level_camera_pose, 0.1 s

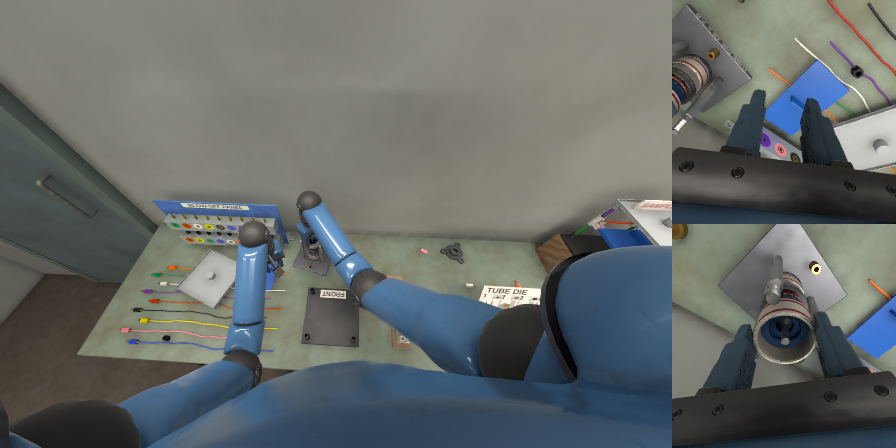R -90 747 473, -3 100 3, -73 0 -68, 57. L -215 713 345, 0 100 9, -89 4 -45, 36. Base. Camera 902, 0 81 59, 100 0 0
R477687368497600503427500432057 L446678336500600509411504455036 B500500500

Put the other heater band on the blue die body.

R477690368497600503427500432045
